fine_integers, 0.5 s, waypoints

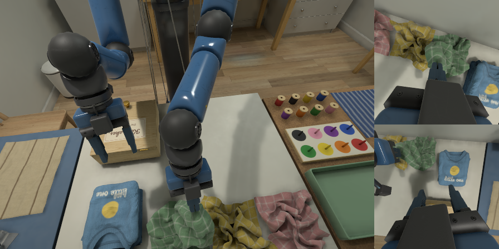R 611 -181 234, 40 7 -91, 25 -97 4, 60. L 736 -15 140, 41 5 -91, 11 -99 0, 2. Base. Camera 826 -25 609, -58 4 -81, 12 99 -4
61102,-18141,23358,-30304,-4032,-6510,5983,73616,-1544,14034,-30413,-1599,-6642,172,0,0,0

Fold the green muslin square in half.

61102,-18141,27858,-30343,-3899,-6506,5983,73616,-1544,18534,-30536,-1671,-6724,0,-1,0,0
